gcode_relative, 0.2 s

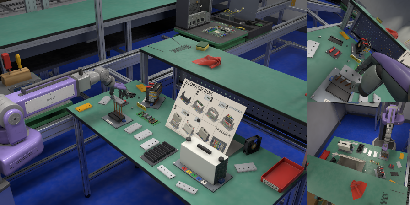R 692 -106 147, 1 3 -100, 96 -28 0, 29, tips 16 21 122, 21 64 123, 4 65 122, -12 92 120, -28 92 103. Base. Camera -650 -1228 1165, 72 47 -52, 55 -84 0

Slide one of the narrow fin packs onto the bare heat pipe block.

G91 G1 X0.1 Y0.1 Z-4.7 A0.0 B0.0 C0.0 S13.8
